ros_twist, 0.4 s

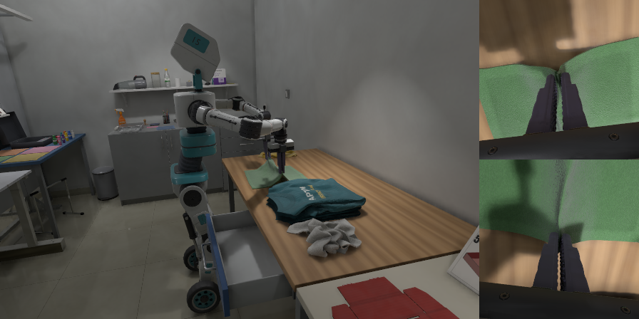R 450 -271 883, 5 6 -100, 100 -8 5, 5. L 468 -9 883, 5 -7 -100, 100 -7 5, 8. Base. Camera -79 -1556 1381, 22 93 -29, 97 -24 -5

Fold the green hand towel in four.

right_twist: {linear: {x: -0.001, y: -0.001, z: 0.153}, angular: {x: 0.12, y: -0.19, z: -0.09}}
right_gripper: {position: 0.000}
left_twist: {linear: {x: 0.021, y: 0.001, z: 0.153}, angular: {x: -0.15, y: -0.17, z: -0.10}}
left_gripper: {position: 0.006}
cmd_vel: {linear: {x: 0.000, y: 0.000}, angular: {z: 0.000}}
